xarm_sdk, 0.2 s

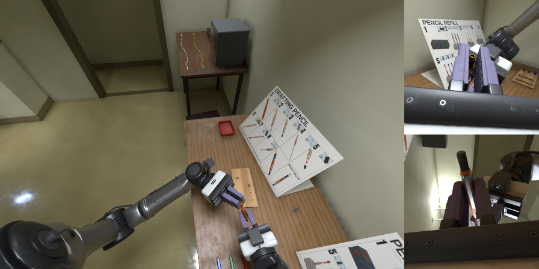R 408 42 176, 55 80 -25, -83 49 -26, 12. L 405 83 245, 0 -93 36, -100 -4 -8, 11. Base. Camera 216 51 751, 46 43 -78, 68 -74 0
right.set_servo_cartesian([408.0, 42.4, 175.8, -134.5, 68.8, -76.9])
right.set_gripper_position(113)
left.set_servo_cartesian([405.0, 83.2, 244.9, -13.3, -68.5, 104.5])
left.set_gripper_position(98)
base.move(0.0, 0.0, 0.0)

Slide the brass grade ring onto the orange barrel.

right.set_servo_cartesian([407.9, 42.3, 175.9, -134.6, 68.9, -77.0])
right.set_gripper_position(0)
left.set_servo_cartesian([404.9, 81.8, 239.3, -13.3, -68.5, 104.5])
left.set_gripper_position(0)
